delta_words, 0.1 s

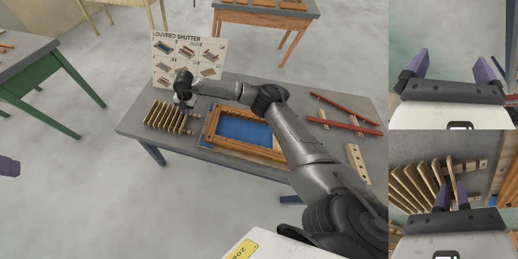R -43 527 420, 0 100 0, 96 0 -28, 18. L -457 298 43, 0 100 0, 84 0 55, 94. Base. Head -33 60. Camera 588, 0 87 50, 100 0 0

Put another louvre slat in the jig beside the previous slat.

R down 12 tipaway 0 L right 0 B500500500
